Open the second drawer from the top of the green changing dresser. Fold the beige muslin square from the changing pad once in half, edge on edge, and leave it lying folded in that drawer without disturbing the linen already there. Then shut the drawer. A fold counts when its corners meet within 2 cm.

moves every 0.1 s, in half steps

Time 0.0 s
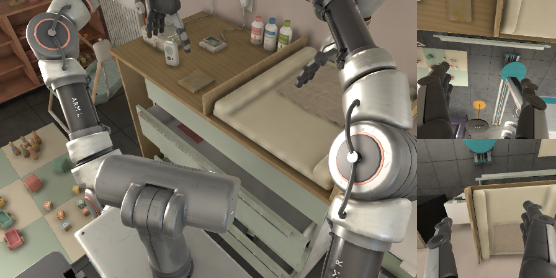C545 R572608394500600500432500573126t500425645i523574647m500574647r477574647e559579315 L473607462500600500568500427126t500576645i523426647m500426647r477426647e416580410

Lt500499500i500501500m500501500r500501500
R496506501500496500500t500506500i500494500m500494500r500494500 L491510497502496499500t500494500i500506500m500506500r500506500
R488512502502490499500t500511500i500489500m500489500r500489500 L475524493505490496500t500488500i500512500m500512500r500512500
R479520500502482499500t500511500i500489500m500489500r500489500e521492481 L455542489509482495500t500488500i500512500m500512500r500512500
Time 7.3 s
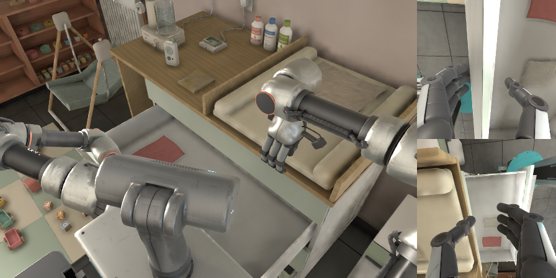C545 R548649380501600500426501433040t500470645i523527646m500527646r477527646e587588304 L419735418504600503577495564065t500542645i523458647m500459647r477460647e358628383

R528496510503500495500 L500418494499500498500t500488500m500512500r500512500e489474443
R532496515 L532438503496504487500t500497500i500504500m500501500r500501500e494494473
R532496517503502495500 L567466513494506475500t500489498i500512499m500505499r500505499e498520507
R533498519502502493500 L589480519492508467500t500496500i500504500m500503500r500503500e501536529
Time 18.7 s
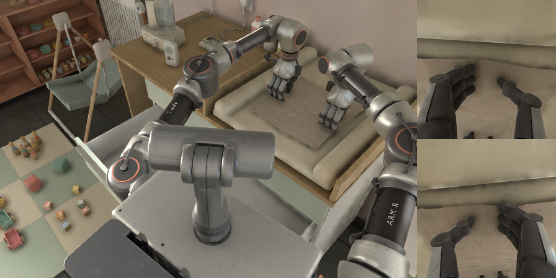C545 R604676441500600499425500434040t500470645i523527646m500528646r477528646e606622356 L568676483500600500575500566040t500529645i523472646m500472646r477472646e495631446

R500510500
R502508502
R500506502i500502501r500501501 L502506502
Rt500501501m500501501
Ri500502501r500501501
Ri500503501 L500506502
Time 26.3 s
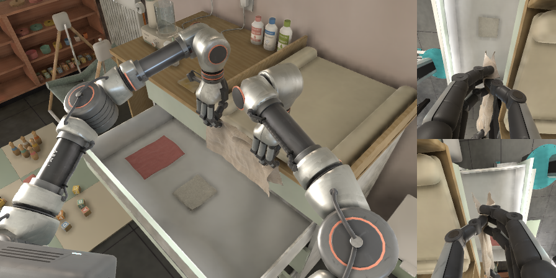C545 R539653383500600500425500434000t500492644i523497643m500509648r477499644e554608299 L504653422500600500574500567000t500505644i523504644m500488649r477501645e428619399

hold
hold
hold
hold
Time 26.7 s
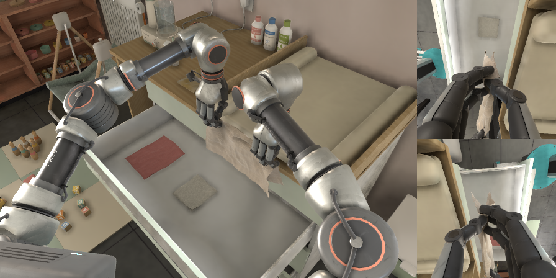C545 R539653383500600500425500434000t500492644i523497643m500509648r477499644e554608299 L504653422500600500574500567000t500505644i523504644m500488649r477501645e428619399

hold
hold
hold
hold
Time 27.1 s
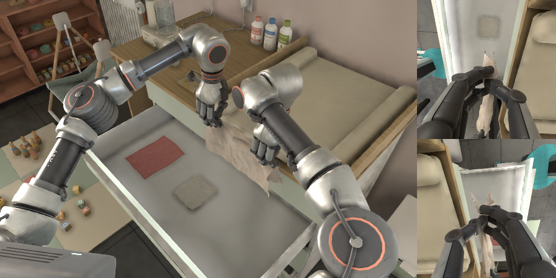C545 R539653383500600500425500434000t500492644i523497643m500509648r477499644e554608299 L504653422500600500574500567000t500505644i523504644m500488649r477501645e428619399

hold
hold
hold
hold
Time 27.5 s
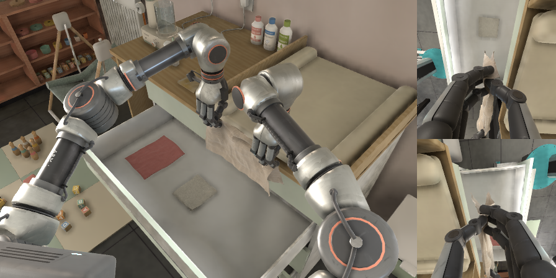C545 R539653383500600500425500434000t500492644i523497643m500509648r477499644e554608299 L504653422500600500574500567000t500505644i523504644m500488649r477501645e428619399

R500508498 L498508500505500495500
R497518496 L495520497509500491500
R491536493 L489538492510500488500
R484556488500498498500 L482558487509500491500
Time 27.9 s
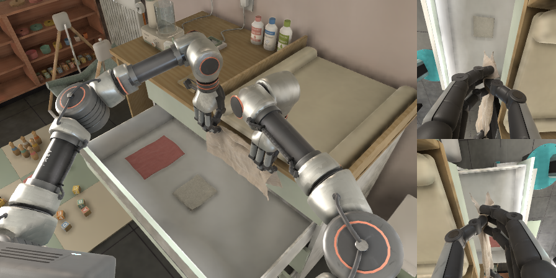C545 R538659382500600500425500433000t500492644i523497643m500509648r477499644e556610299 L502659421507600506574491567000t500505644i523504644m500488649r477501645e421622402

R477576479e528520488 L475578480
R472592474500500500500e530524487 L470590476496500501500
R469598472e529532489 L467596473495500505500
R467598471e523534494 L467598473495500507500
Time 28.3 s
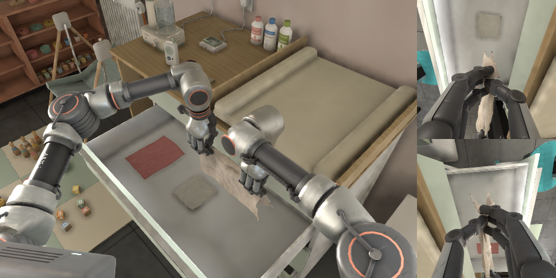C545 R531679376501600500426501433000t500492644i523497643m500509648r477499644e562616296 L495679415505600505574493567000t500505644i523504644m500488649r477502645e411631406

R467596471e520534497 L467598473493500507500
R465596471498500502500e516538502 L467596473493500505500
R467596473e513540504 L465598473495500505500
R467596473e509542507 L466598475495500505500
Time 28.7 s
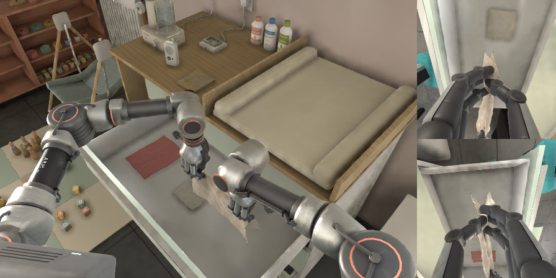C545 R524700370500600499426500433000t500492644i523497643m500509648r477499644e565624297 L488700409501600501574498567000t500505644i523504644m500488649r477502645e405641408

R467596471498500502500e507544507 L465596473493500505500
R465596469e505546507 L465594471495500507500
R465594467499500504500e504550510 L465594469495500507500
R465592467497500505500e500548510 L465592467495500505500
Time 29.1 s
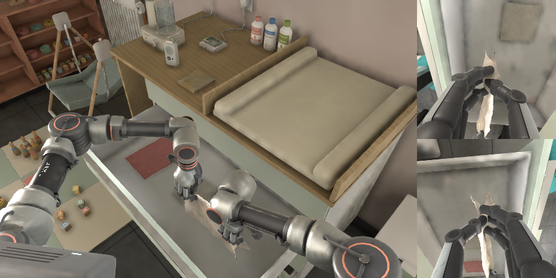C545 R516721363498600498426497433000t500492644i523497643m500509648r477499644e566634299 L480721402496600497574505567000t500505644i523504644m500488649r477502645e401651408

R469586470497500505500 L467584469494500503500
R472576474497500505500 L470576476496500503500
R479568481 L479568483498500502500
R488564488 L488564490498500502500
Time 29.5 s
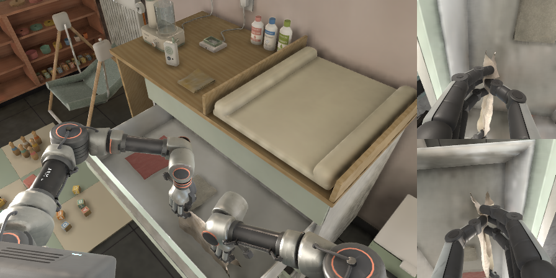C545 R510738358496600496426494433000t500492644i523497643m500509648r477499644e565645301 L475738397494600495574508567000t500505644i523504644m500488649r477502645e398659408

R511556508 L509556509500500500500
R533548527504500497500e493526507 L531548528503500495500e514514498
R542542538505500495500 L540542538505500493500
R545540540505500493500 L543540540507500495500
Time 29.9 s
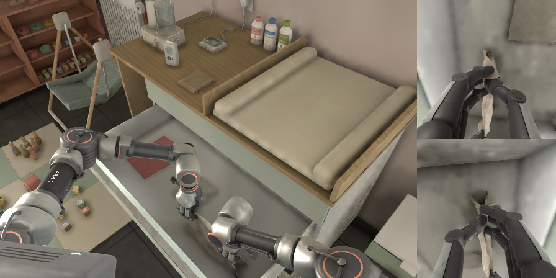C545 R517748364498600498426497433000t500492644i523497643m500509648r477499644e564651303 L481749403497600497574504567000t500505644i523504644m500488649r477502645e403664407

R543542540505500495500 L544540538507498493500
R545540540505500495500 L545540540507498493500
R544540538505500495500 L543540540507500493500
R545540540505500493500 L543540540507500493500
